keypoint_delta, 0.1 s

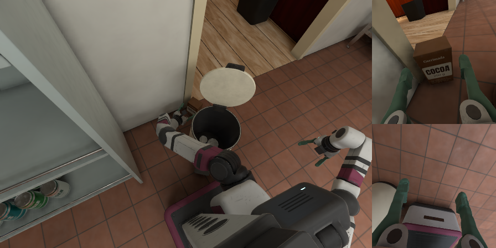R 650 792 255, 0 100 0, 47 0 -88, 100. L 92 1015 601, 59 30 75, 79 0 -62, 100. Camera 1134, 6 90 44, 100 -7 0

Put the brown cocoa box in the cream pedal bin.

R500500500 L514508516499500501499500501
